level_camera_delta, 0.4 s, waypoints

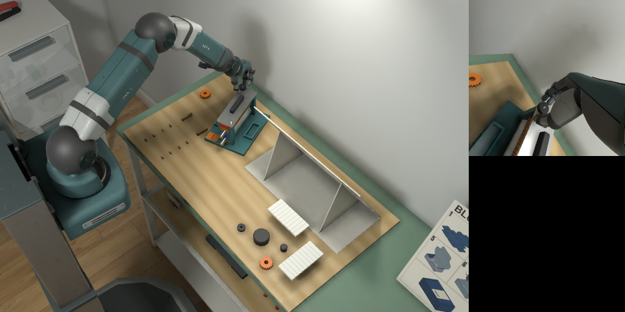R -5 1326 1353, 5 100 -3, 53 0 85, 32, tips 15 23 124, 21 70 126, 4 70 125. Base. Camera 1467, -2 78 62, 100 2 0

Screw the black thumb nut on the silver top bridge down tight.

R500501499492477484501t500500501i500500500m500501500 B500500500
